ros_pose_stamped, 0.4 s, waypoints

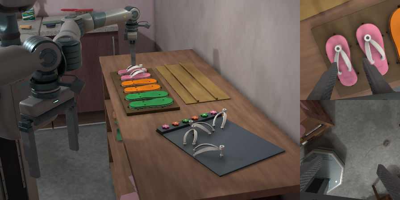R 473 -291 250, 0 0 -100, 0 -100 0, 128. L -46 895 90, -1 0 -100, 52 -86 -1, 58. Base. Camera 1112 -925 753, -47 80 -38, 87 49 -3
right_pose: {position: {x: 0.4734, y: -0.2906, z: 0.2504}, orientation: {x: 1.000, y: 0.000, z: -0.001, w: 0.000}}
right_gripper: {position: 0.1280}
left_pose: {position: {x: -0.0463, y: 0.8951, z: 0.0902}, orientation: {x: -0.964, y: -0.268, z: 0.002, w: 0.003}}
left_gripper: {position: 0.0577}
base: {forward: 0.0000, left: 0.0000, turn_left: 0.000}

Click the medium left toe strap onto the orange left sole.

right_pose: {position: {x: 0.4735, y: -0.2907, z: 0.2501}, orientation: {x: 1.000, y: 0.000, z: -0.001, w: 0.000}}
left_pose: {position: {x: 0.0718, y: 0.7835, z: 0.1009}, orientation: {x: -0.998, y: -0.059, z: 0.000, w: -0.001}}
left_gripper: {position: 0.0627}
